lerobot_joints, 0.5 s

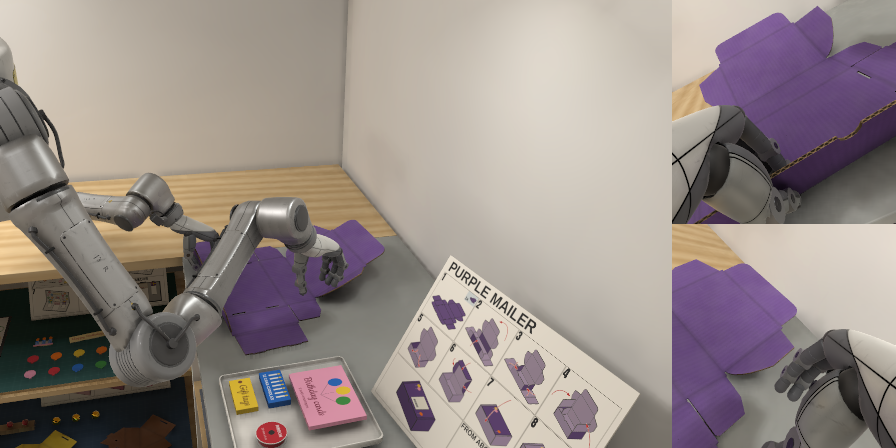R joints 17 30 -25 112 25 -73 28, 614 -216 116, 1 12 -99, 97 22 4, 49, tips 13 18 134, 25 83 136, 7 84 135, -11 84 131. L joints 9 30 -50 116 4 -65 53, 487 96 22, -3 -17 -98, -98 21 -1, 0, tips 17 -42 133, 23 -55 134, 6 -55 132, -11 -55 129. Torso joints 834. Base. Camera 4 -1250 817, 49 76 -43, 85 -52 3
{"right_j1.pos": 17.0, "right_j2.pos": 30.3, "right_j3.pos": -24.8, "right_j4.pos": 111.7, "right_j5.pos": 25.1, "right_j6.pos": -72.6, "right_j7.pos": 28.0, "right_grip.pos": 48, "right_thumb_x.pos": 13.3, "right_thumb_y.pos": 18.0, "right_thumb_z.pos": 133.7, "right_index_x.pos": 25.0, "right_index_y.pos": 83.4, "right_index_z.pos": 135.6, "right_middle_x.pos": 6.6, "right_middle_y.pos": 83.8, "right_middle_z.pos": 135.4, "right_ring_x.pos": -11.2, "right_ring_y.pos": 84.3, "right_ring_z.pos": 131.3, "left_j1.pos": 8.7, "left_j2.pos": 29.8, "left_j3.pos": -49.8, "left_j4.pos": 115.9, "left_j5.pos": 3.6, "left_j6.pos": -64.6, "left_j7.pos": 52.8, "left_grip.pos": 0, "left_thumb_x.pos": 17.2, "left_thumb_y.pos": -41.6, "left_thumb_z.pos": 132.8, "left_index_x.pos": 23.5, "left_index_y.pos": -54.8, "left_index_z.pos": 134.0, "left_middle_x.pos": 6.3, "left_middle_y.pos": -55.2, "left_middle_z.pos": 132.2, "left_ring_x.pos": -11.4, "left_ring_y.pos": -54.9, "left_ring_z.pos": 129.3, "t1.pos": 833.8, "forward.pos": 0.0, "left.pos": 0.0, "turn_left.pos": 0.0}

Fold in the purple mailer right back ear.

{"right_j1.pos": 14.8, "right_j2.pos": 36.5, "right_j3.pos": -23.8, "right_j4.pos": 109.3, "right_j5.pos": 44.9, "right_j6.pos": -52.6, "right_j7.pos": 7.0, "right_grip.pos": 48, "right_thumb_x.pos": 12.7, "right_thumb_y.pos": 17.8, "right_thumb_z.pos": 133.7, "right_index_x.pos": 25.0, "right_index_y.pos": 84.1, "right_index_z.pos": 134.8, "right_middle_x.pos": 6.5, "right_middle_y.pos": 83.3, "right_middle_z.pos": 135.3, "right_ring_x.pos": -11.2, "right_ring_y.pos": 84.7, "right_ring_z.pos": 131.4, "left_j1.pos": 8.6, "left_j2.pos": 29.4, "left_j3.pos": -50.2, "left_j4.pos": 114.5, "left_j5.pos": 3.5, "left_j6.pos": -64.0, "left_j7.pos": 52.7, "left_grip.pos": 0, "left_thumb_x.pos": 21.3, "left_thumb_y.pos": -76.1, "left_thumb_z.pos": 115.6, "left_index_x.pos": 21.0, "left_index_y.pos": -37.8, "left_index_z.pos": 125.0, "left_middle_x.pos": 5.6, "left_middle_y.pos": -49.0, "left_middle_z.pos": 130.4, "left_ring_x.pos": -11.3, "left_ring_y.pos": -53.7, "left_ring_z.pos": 128.8, "t1.pos": 833.1, "forward.pos": -0.1, "left.pos": -0.1, "turn_left.pos": 0.0}
